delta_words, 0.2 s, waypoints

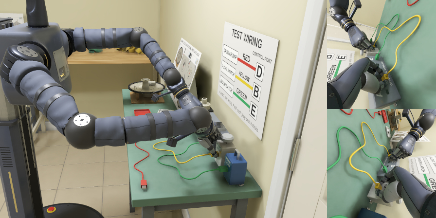R 186 515 886, 55 83 9, -16 0 99, 4, tips 17 34 124, 18 61 126, 7 45 62, -10 43 56, -22 42 51. L 156 513 1078, 55 83 8, -15 0 99, 4, tips 18 -34 124, 19 -61 126, 6 -45 63, -10 -43 56, -22 -42 51. Camera 566, 1 38 92, 100 -3 0

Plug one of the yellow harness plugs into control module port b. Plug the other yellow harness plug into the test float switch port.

R right 2 down 2 tipaway 0 close 4t499499500i498500500m500500500r500500500l500500500 L right 2 down 2 tipnear 1 ccw 1 close 4t499501500i499500500r500500500l501500501
